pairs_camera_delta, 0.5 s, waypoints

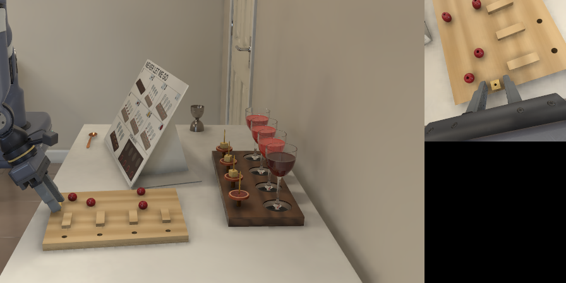R -349 135 1149, 47 82 32, 11 31 -94, 33. Base. Camera 1348, 3 -95 -31

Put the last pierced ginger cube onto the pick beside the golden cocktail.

position x=+0 y=+0 z=+0 grip=-23 | base forward=+0 left=+0 turn_left=+0.0
